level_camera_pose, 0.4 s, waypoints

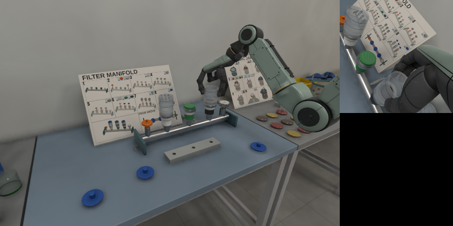R 180 288 817, -1 100 0, -87 -1 50, 50, tips 18 21 148, 31 90 150, 7 89 149, -14 51 68. Camera 473, 0 43 90, 100 0 0
R545572454499600500413499550050t500500500i500500500m500500500r500500500

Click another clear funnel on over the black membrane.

R545577454500600500413500550034t505543487i498478495m500480494
